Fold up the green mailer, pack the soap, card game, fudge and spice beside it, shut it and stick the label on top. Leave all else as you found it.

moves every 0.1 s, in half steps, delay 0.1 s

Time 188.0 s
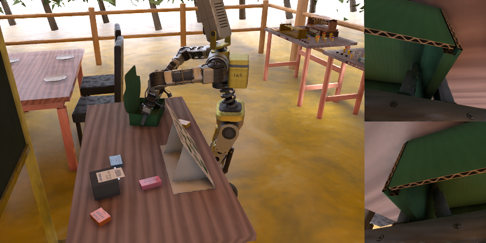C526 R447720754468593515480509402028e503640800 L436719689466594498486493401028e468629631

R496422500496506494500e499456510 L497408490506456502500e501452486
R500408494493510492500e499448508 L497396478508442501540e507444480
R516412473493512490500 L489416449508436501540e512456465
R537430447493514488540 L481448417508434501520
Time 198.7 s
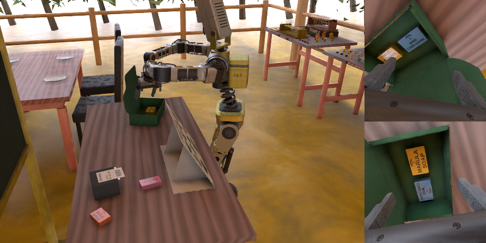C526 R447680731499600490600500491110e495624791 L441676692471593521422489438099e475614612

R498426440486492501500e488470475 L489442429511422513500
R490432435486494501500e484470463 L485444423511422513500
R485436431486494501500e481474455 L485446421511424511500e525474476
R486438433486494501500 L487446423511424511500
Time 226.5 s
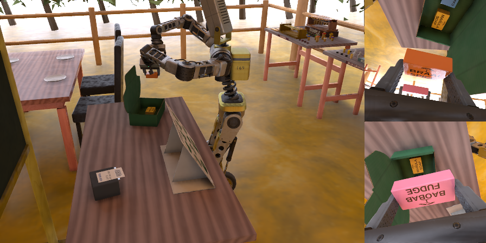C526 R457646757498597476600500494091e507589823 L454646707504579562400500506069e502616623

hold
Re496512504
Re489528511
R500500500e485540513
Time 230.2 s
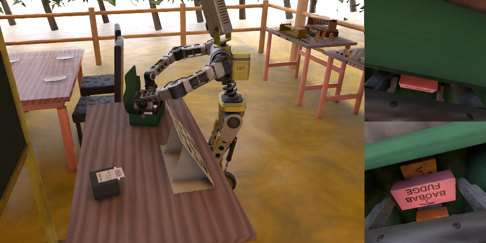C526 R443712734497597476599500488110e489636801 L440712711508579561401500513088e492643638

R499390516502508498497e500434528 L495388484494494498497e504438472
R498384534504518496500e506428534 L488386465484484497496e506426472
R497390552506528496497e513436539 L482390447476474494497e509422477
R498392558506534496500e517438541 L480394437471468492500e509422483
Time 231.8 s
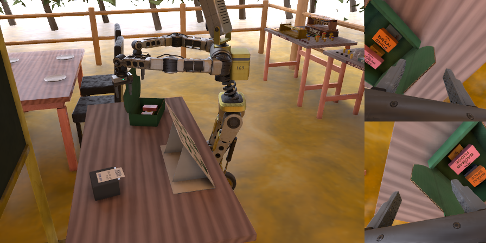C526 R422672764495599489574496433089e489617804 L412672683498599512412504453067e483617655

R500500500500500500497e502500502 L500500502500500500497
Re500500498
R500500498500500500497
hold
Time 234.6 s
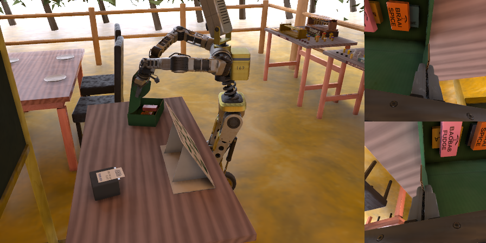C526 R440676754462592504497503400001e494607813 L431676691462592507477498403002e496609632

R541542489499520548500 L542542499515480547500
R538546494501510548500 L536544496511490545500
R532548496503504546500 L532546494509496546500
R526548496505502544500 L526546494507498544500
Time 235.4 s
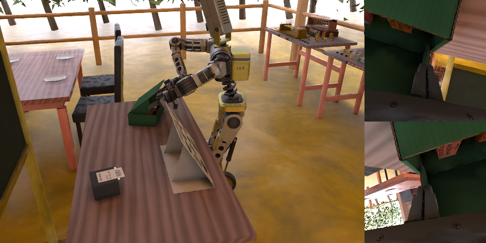C526 R454694750413547513482494402001e487625799 L446694691412546511491507401002e504635621

R502506502498500504500
hold
L504498500
L522492495494510494500
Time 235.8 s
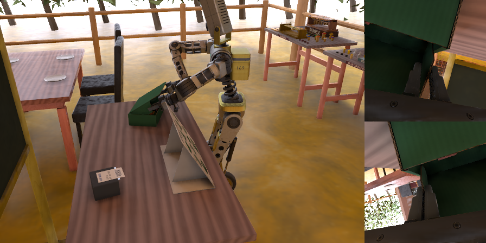C526 R455695750410542513482493402001e487629798 L446695691410542511491507401016e503637622

L543486485483524487500
R500500500 L542472467475534482500e578456435
L529460452471540480500
L513450457471542480500
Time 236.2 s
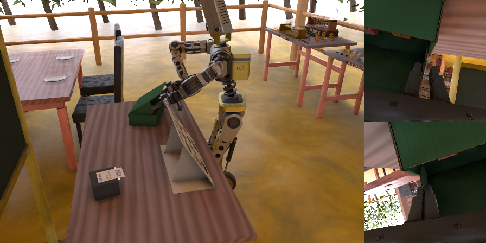C526 R455695750410542513482493402001e487629798 L453692687416551519476497403016e513631614

L495446480473540482500
L480444499475538482500
L472444508473536482500
L471440518473538482500e466444524
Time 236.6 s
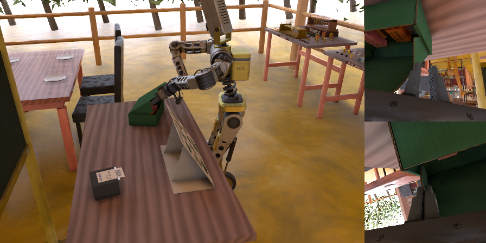C526 R455695750410542513482493402001e487629798 L453681682432567530447484416016e525620607

L472438526473538480500e454450533
L489446547470544478504e443446546
L519460573464552474500e428440567
L544476589460554473500e423438583
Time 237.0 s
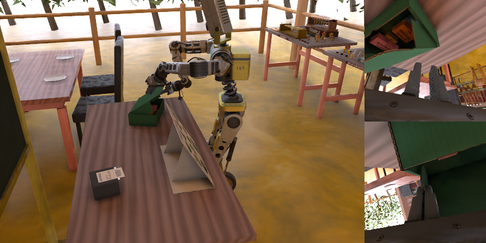C526 R455695750410542513482493402001e487629798 L448668688453582531423479440019e516608614

L558490596462554474500e426444595
L564496594464552474500
L564496592464550474500
L558504586466546476500
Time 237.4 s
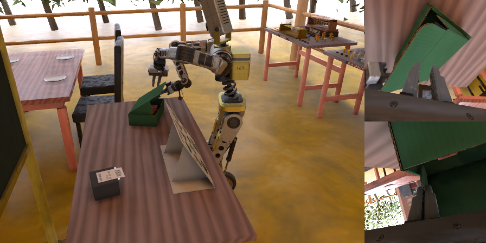C526 R455695750410542513482493402001e487629798 L459664708482597519403485481020e500596634

L547520573473540480500e455492609
R502504502502500502514 L531534548481528487500
R506508502507498508500e500518498 L511540521492512495500
R506508500507496508500e502524498 L500532504
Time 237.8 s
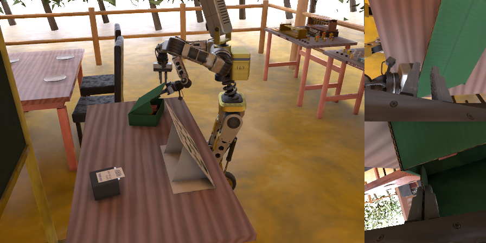C526 R455696750410541514482494402015e487631797 L469669724500600500401500514020e488594658

R504504500 L496516500
R500500500500500502500 L498506500
R500500500
hold
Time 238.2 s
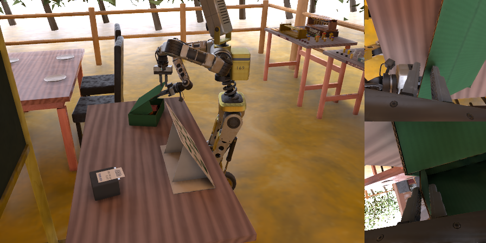C526 R456697750408538513484496401015e487633797 L469672724500600500401500514020e488595658

hold
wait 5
R528490502499498490500
R555482512501498480500
R556482554500496472500e512454567
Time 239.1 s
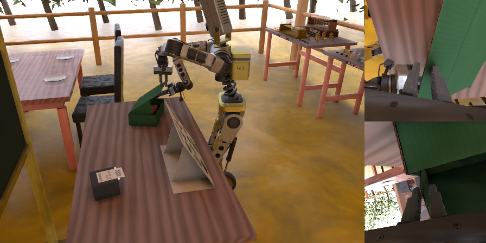C526 R458696750409540513484496401015e488632798 L469672724500600500401500513020e488595658

R536490594500496462540e536434616
R500500596496500446540e562440644
R467510578494504434529e571452628
R443514552489506429500e553474581
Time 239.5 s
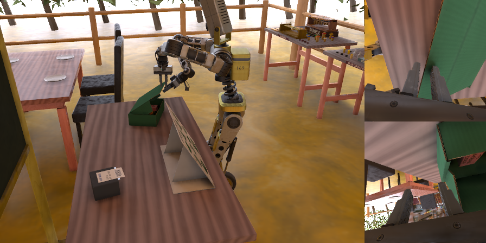C526 R465694766425565511486500401055e495621821 L469672724500600500401500513020e488595658

R432512531485508429540e524510534
R420510507476524441540e491530493
R409512490467548456520
R406514470466564468500
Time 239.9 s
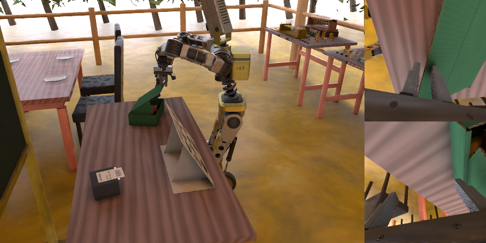C526 R450696773466594507475498403099e500621830 L469672724500600500401500513020e488595658

R415516453468568472500
R436522434470568474500
R456532417470568474500
R479544425479550481500 L511514507500500504500
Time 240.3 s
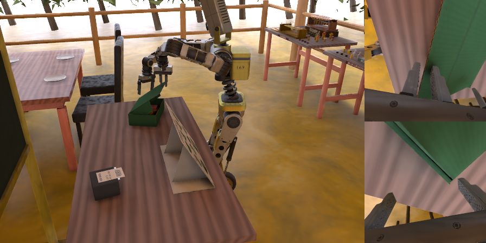C526 R432699763489599493431487429110e491630813 L469672724500600500401500513020e488595658

R493552450491524493500 L523538521501500510500
R504542476498506498500 L529556520503500516500
R514520493e500502502 L527560508503500522500
R514504499 L514558501504500530500
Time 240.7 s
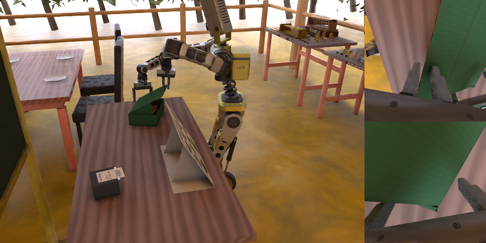C526 R430709752496599484415488448110e489638801 L472679727493600501401493513020e487596661

R510500499 L500552500506500536500
L488542501507500540500
L476528502507500544500e497502540
L468518504507498544500
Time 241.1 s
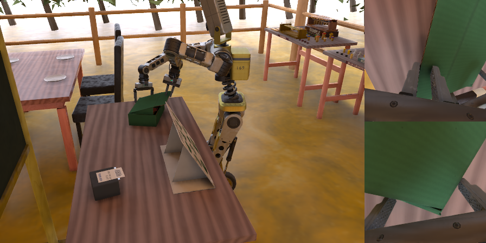C526 R431709752495599485415488449110e489637803 L475690727468595504406468513021e486596666

L462510504507498540500
L458508505504498532500
L452506505503498522500
L452506505
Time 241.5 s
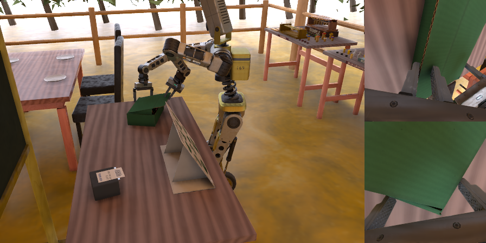C526 R430709752494599485414487450110e489637803 L472693728445583508418444512021e484598673

L454506503500496496500
L458506503497496488500
L458502503497496484500e496512476
R510502493 L470510502497498484500e492524474
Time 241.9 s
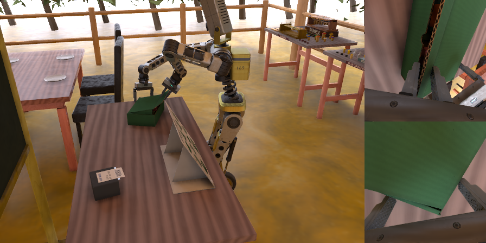C526 R431709752494599485414487450110e489637803 L464694729445583508418444512020e484599672

L482524499499498486500e493526488
L496536498499498486500
L502538496497498486500
L508536495497498484500
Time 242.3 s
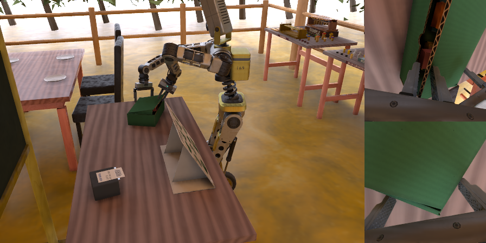C526 R431709752494599485415487449110e489637803 L462698729453588507413453512020e483604669

L512532495497498484500e494524494
L520518495497500484500e495524484
L532500494497500486500e499512478
L528492494499498490500e501502484
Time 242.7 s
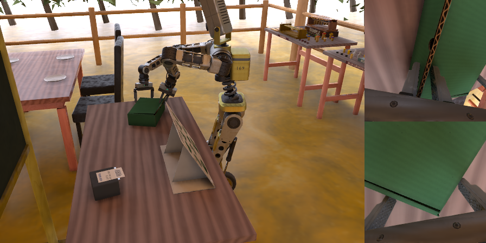C526 R431709751495599484415488448110e489637803 L464703729462592505409461513020e482609669

L518496497
hold
hold
L500500498500500496512
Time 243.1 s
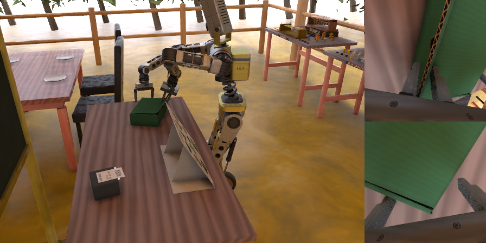C526 R432709751496599484416488448110e489637803 L468702728464593505407464512020e482609667

R508500499500504500500 L498494498500504496500
R514500497500506500500 L494482496500506498516
R512500495500506500500 L496466496
R508500495 L500452496500502498512
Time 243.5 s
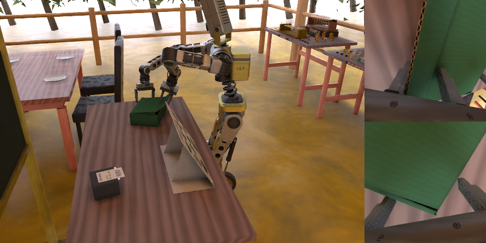C526 R433709751495599485414488450110e489637804 L468700728466594506407465515046e482608666

L498442496
L492436497500500500510
L486438497
L482444497
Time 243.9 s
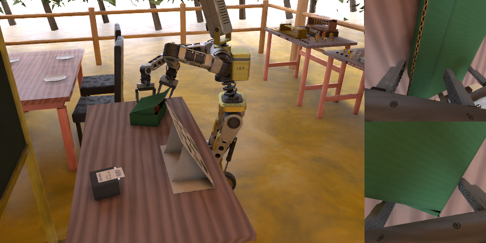C526 R434709750495599485414488451110e489637805 L467688727466594506407466516068e485600661

L484452495e513472489
L488462495
L494480496
L498494498500500500503
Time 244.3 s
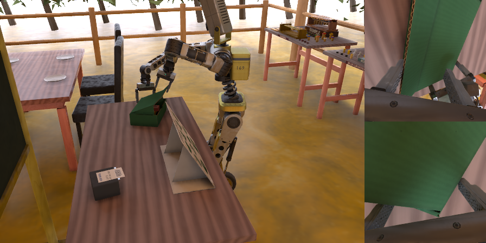C526 R434709750495599485414488451110e489636805 L464678726466594506407466516068e488595658

hold
hold
hold
hold
L520500501500500498464
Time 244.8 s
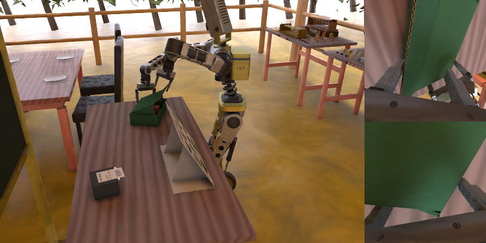C526 R434709750495599485414488451110e489636805 L464677726466594506407466516071e488594657

L538498500498500496500
L542500497498500496500
L538506496500500496500
L534524494499500492500
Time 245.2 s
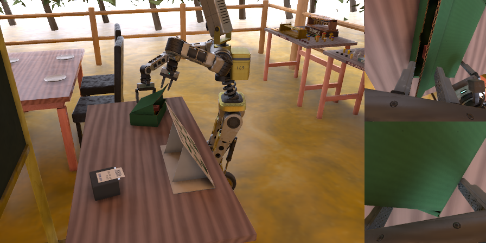C526 R434709750495599485414488451110e489636805 L471677725468595505407468516035e489593658

L532544494497500492500
L532566494498500494500e485524519
L530580496500502498500
L526588496502500502500
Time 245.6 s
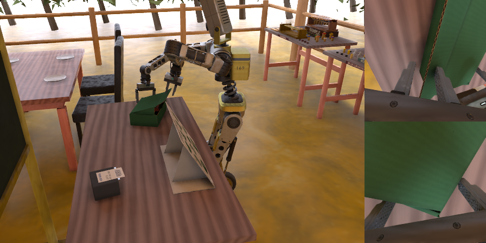C526 R434709750495599485414488451110e489636805 L478688724473596504405472516035e487597660

L520592497503500508500
L508582497503500516500
L496568500504500524500
R504500500 L484552501504500530500
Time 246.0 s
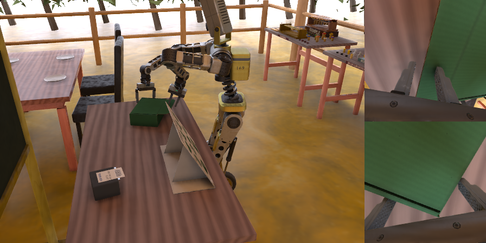C526 R434709750495599485414488451110e489636805 L481706724464593506408464516035e482610665

L474540504506500530500e491560515
R504502500 L468524504506500526500e496554500
R506502498500500500500 L466510504503500520500e497534492
L466494504e501514488
